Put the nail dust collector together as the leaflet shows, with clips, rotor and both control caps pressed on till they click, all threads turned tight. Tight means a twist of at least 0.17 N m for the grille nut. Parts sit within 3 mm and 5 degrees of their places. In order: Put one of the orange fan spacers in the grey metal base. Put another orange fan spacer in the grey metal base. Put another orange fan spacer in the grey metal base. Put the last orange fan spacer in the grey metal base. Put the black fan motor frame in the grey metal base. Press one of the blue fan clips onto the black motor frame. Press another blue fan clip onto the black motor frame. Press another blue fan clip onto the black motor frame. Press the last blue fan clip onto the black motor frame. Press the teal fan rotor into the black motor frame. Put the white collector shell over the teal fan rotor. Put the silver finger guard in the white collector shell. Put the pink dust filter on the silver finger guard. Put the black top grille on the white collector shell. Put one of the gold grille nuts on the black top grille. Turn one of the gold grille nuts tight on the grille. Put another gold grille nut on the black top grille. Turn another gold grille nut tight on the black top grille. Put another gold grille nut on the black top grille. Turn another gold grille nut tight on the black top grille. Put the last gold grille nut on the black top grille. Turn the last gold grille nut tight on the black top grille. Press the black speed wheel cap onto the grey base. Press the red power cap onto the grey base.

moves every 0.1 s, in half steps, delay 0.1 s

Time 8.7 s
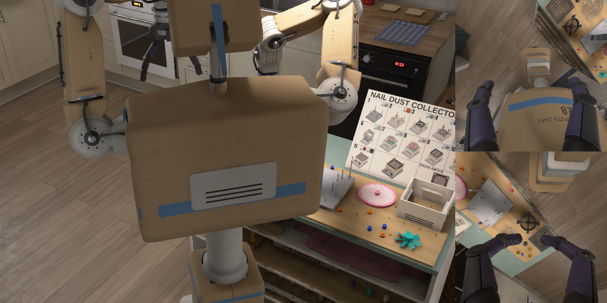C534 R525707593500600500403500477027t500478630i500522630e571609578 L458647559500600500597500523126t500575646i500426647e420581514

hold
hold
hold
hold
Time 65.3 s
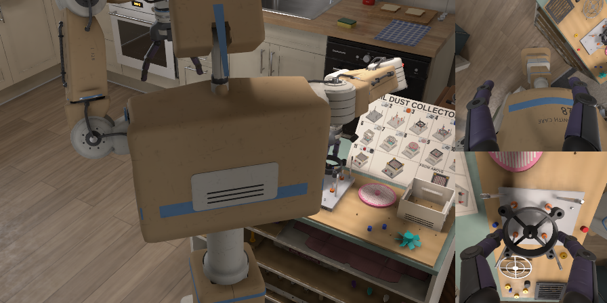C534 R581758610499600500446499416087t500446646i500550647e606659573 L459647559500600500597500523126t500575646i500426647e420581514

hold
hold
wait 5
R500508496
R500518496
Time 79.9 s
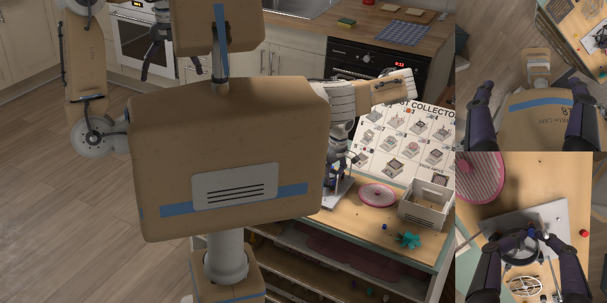C534 R583767597500600500422500437013t500485645i500515647e612663566 L459647559500600500597500523126t500575646i500426647e420581515

Rt500496501
Ri500501500
R498496496
R498494496
R498478498
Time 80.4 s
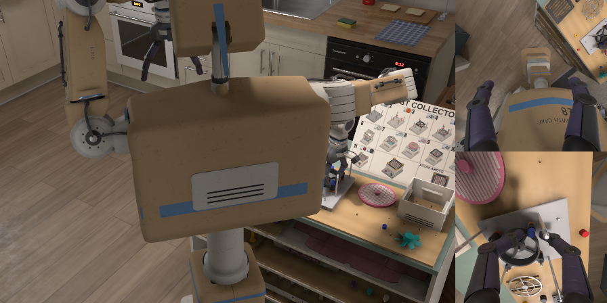C534 R583767597500600500422500437025t500479646i500521647e612663566 L459647559500600500597500523126t500575646i500426647e420581515

R498458498
R500438496
R500422496e514462492
R504430490
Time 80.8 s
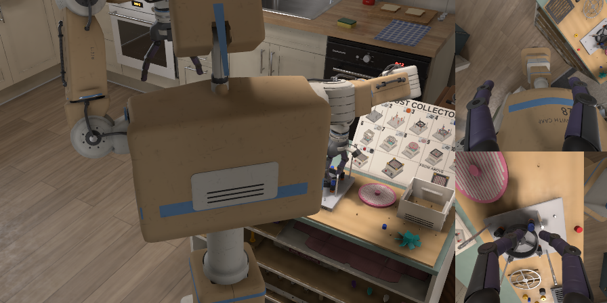C534 R583759597500600500422500437025t500479646i500521647e614659564 L459647559500600500597500523126t500575646i500426647e420581515

R512448480500496500500
R531476460498492500500
R549500441498488500500t500499500
R561522427500484500500
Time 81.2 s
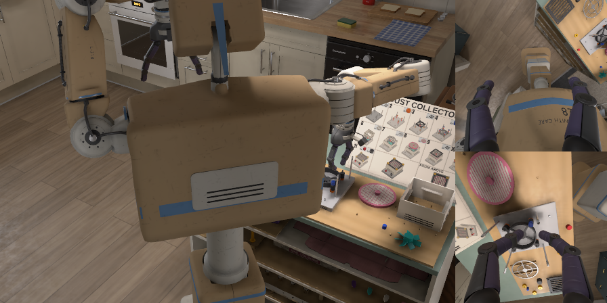C534 R587748593500600500424500435025t500479646i500521647e619654558 L459647559500600500597500523126t500575646i500426647e420581515

R565536421500482500500
R565544419500482500500
R565548419500484500500
R563546421500484500500
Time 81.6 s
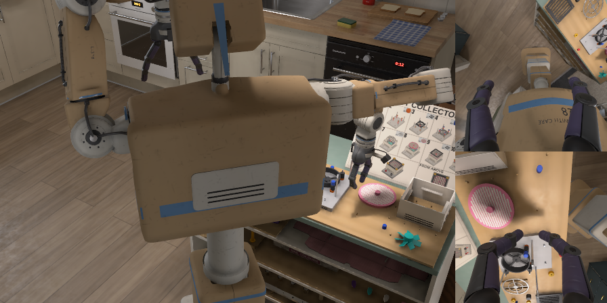C534 R601756576500600500433499426026t500478646i500521647e627653543 L459647559500600500597500523126t500575646i500426647e420581515

R563544423502484500500
R557538431502486500500
R545530445502488500500
R526524464500492500500
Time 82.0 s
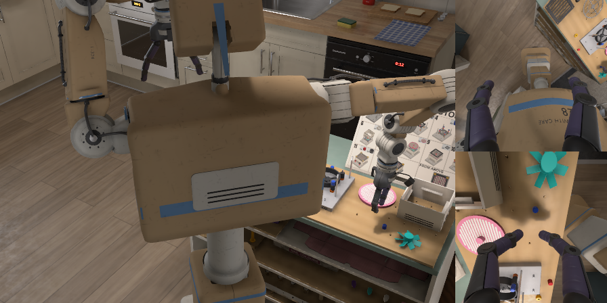C534 R614767560500600500442499418026t500478646i500521647e630650534 L459647559500600500597500523126t500575646i500426647e420581515

R510518482
R504508492
R500500496
hold
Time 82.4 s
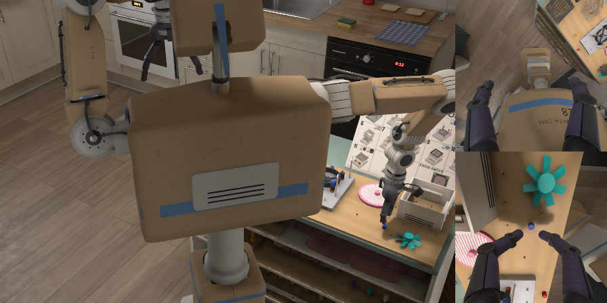C534 R618771555499600499445499416026t500478646i500521647e630651534 L459647559500600500597500523126t500575646i500426647e420581515

hold
hold
hold
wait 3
R498510498
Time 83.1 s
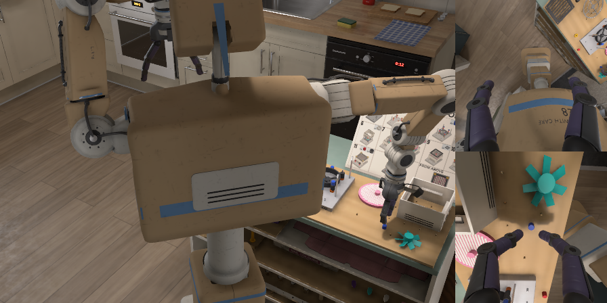C534 R618771555500600499445499416026t500478646i500521647e630651533 L459647559500600500597500523126t500575646i500426647e420581515

R496522498
R496528498
R498530498
R498522496
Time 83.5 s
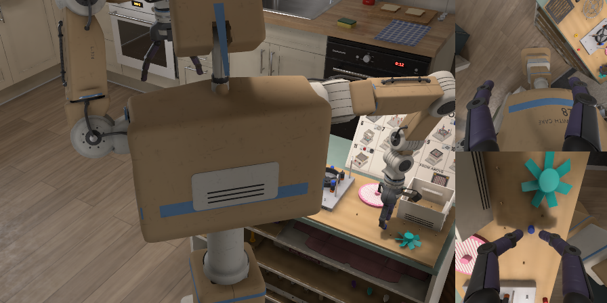C534 R618777555499600499445499416026t500478646i500521647e629654537 L459647559500600500597500523126t500575646i500426647e420581515

R498512496
R498504496
hold
hold
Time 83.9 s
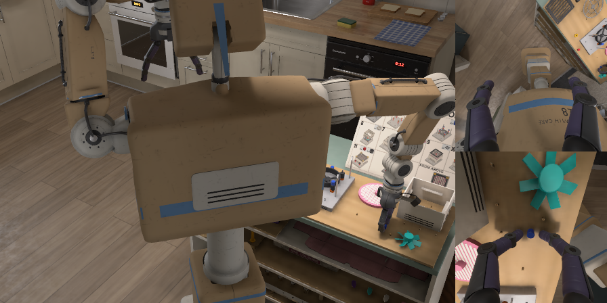C534 R618780555499600499445499416026t500478646i500521647e628656540 L459647559500600500597500523126t500575646i500426647e419581515

Rt500505500i500495500
hold
Rt500505500i500495500
Rt500505500i500494500
Rt500505500i500495500
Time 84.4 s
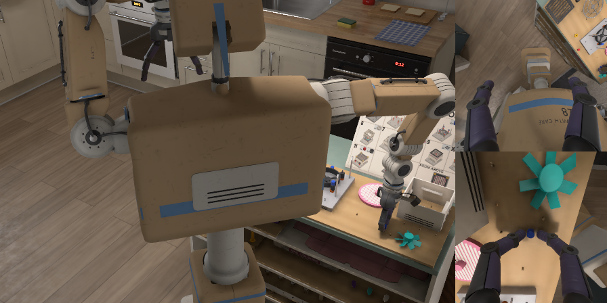C534 R618780555500600499445499416017t500483646i500517647e628656540 L459647559500600500597500523126t500575646i500426647e420581515

Rt500505500i500494500
Rt500501500i500497499
Rt500504498i500492497
Rt500505497i500491495
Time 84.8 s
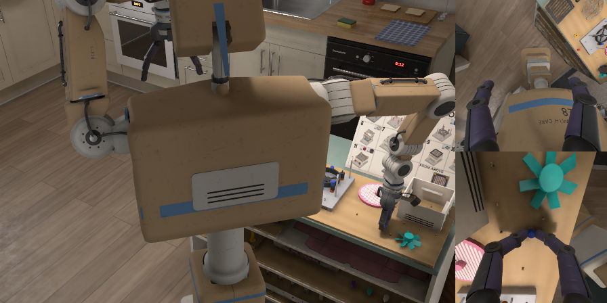C534 R618780555500600499445499416010t500487647i500513648e628656540 L459647559500600500597500523126t500575646i500426647e420581515

Rt500507497i500490496
Ri500491497
hold
hold
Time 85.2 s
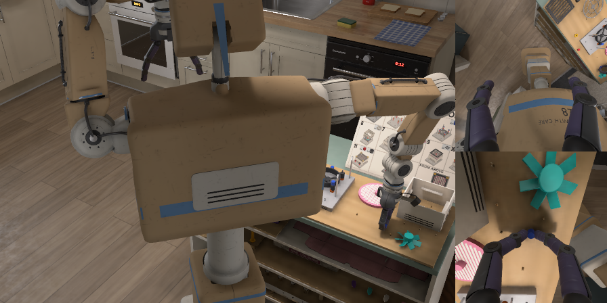C534 R618780555500600499445499416008t500487646i500512646e628656540 L459647559500600500597500523126t500575646i500426647e420581515

R498486498
R498476500
R496470508500498500500
R488468522500496500500
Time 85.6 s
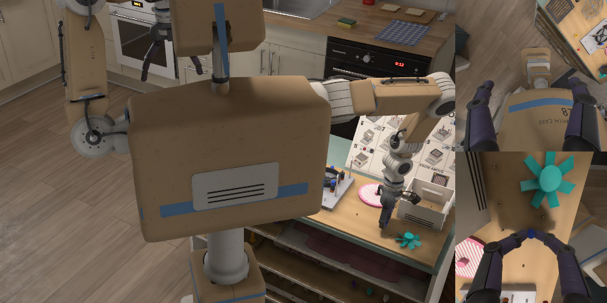C534 R618778555500600499445499416008t500487646i500512647e629655538 L459647559500600500597500523126t500575646i500426647e420581515

R477462550500492500500
R467458576500488500500
R461456587500486500500
R457452593500486500500
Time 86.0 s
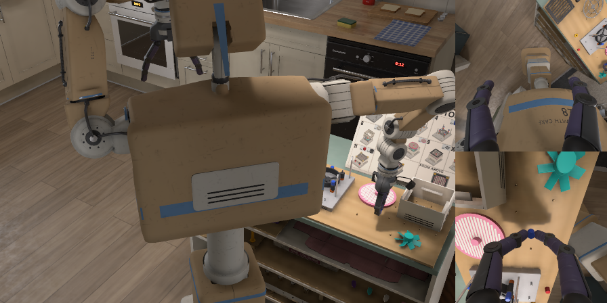C534 R614770566499600500450500413008t500487646i500512647e629653539 L459647559500600500597500523126t500575646i500426647e420581515

R457452595500486498500
R459452595500484498500
R457450595500484500500e463502572
R457452593500486500500
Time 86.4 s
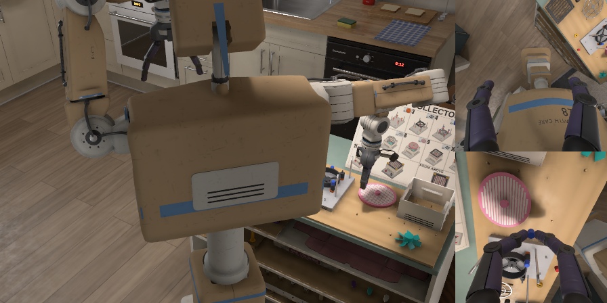C534 R605760587500600500461500408008t500487646i500512647e624656550 L459647559500600500597500523126t500575646i500426647e420581515

R461452591500486498500
R463458580500486498500
R471474560500490500500
R479494540500494500500
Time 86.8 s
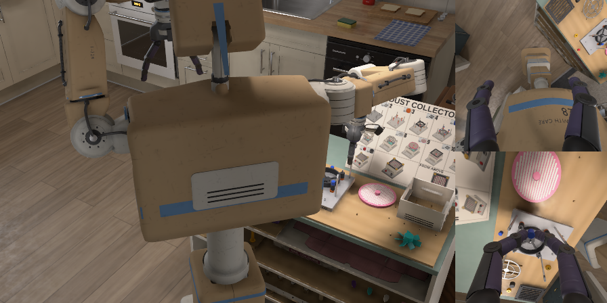C534 R597750608499600500471500404008t500487646i500512647e615655564 L459647559500600500597500523126t500575646i500426647e420581515

R488520522
R496542506502498498500
R498542500
R498532498
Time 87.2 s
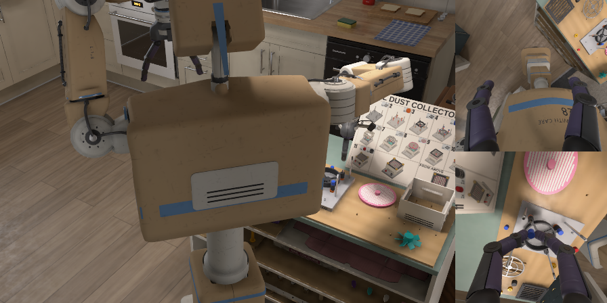C534 R594755614499600499474499403008t500487646i500512647e609657570 L459647559500600500597500523126t500575646i500426647e420581515

R498514498
hold
hold
hold
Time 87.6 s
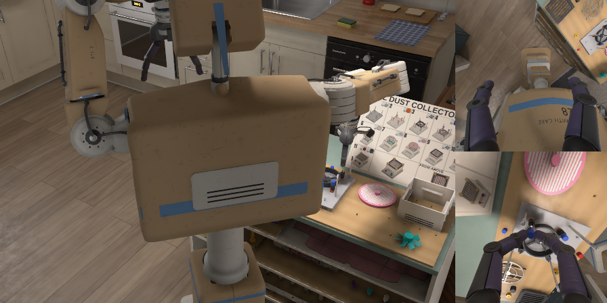C534 R594759614500600500474500403008t500487646i500512647e608660571 L459647559500600500597500523126t500575646i500426647e419581515

hold
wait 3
R498506494
R500518494
R500520496
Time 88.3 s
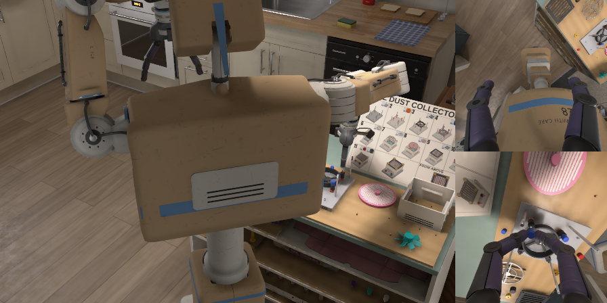C534 R594761614500600500474500403008t500487646i500512647e608660571 L459647559500600500597500523126t500575646i500426647e420581515

R498518496
R498512496
R498508496
hold
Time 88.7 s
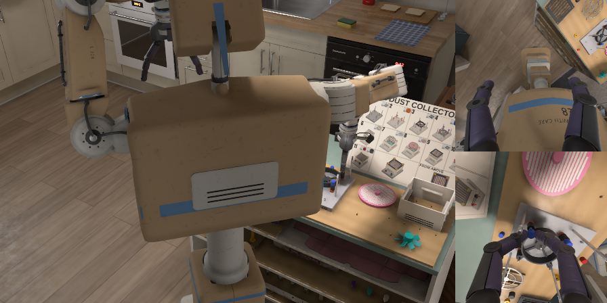C534 R594765614500600500474500403008t500487646i500512647e606663571 L459647559500600500597500523126t500575646i500426647e420581515

hold
hold
Rt500512495i500482491
Rt500520490i500470483
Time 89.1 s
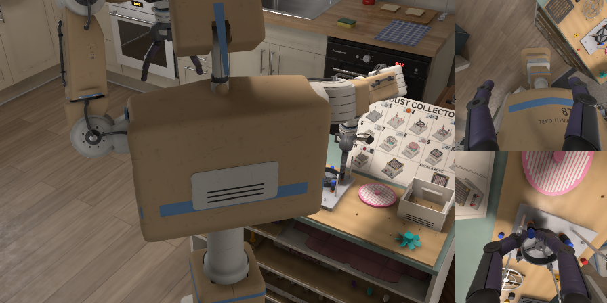C534 R594766614500600500474500403008t500487646i500512647e606663571 L459647559500600500597500523126t500575646i500426647e420581515

R500502498t500525486i500463476
R500508498t500525486
R498510496
R498510496
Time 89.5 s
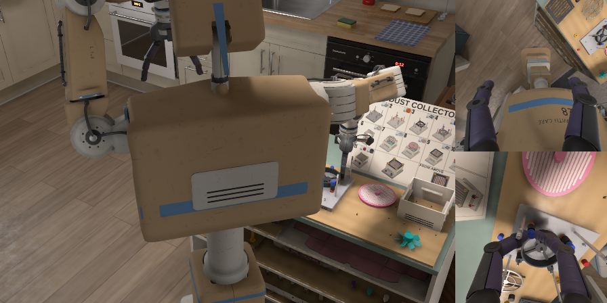C534 R594767614500600500474500403006t500489645i500511646e606664572 L459647559500600500597500523126t500575646i500426647e420581515

R498510496
R498512496
R500512496
R500508496
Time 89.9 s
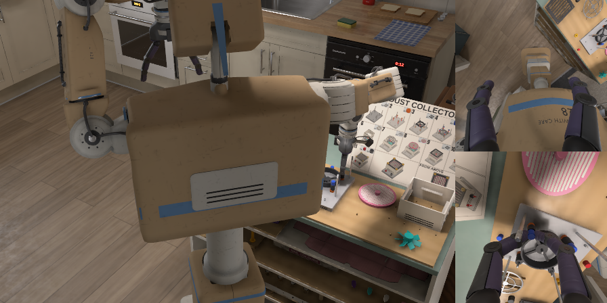C534 R594769614500600500474500403005t500489645i500511646e605665572 L458647559500600500597500523126t500575646i500426647e420581515

R500502496
R500496496
R498492496
R498488496
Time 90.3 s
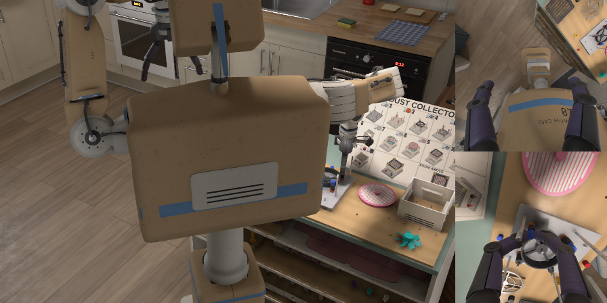C534 R594768614500600500474500403005t500489645i500511646e605665572 L459647559500600500597500523126t500575646i500426647e420581515

hold
hold
Rt500519491i500472485
R498490496500500500500t500507497i500490496
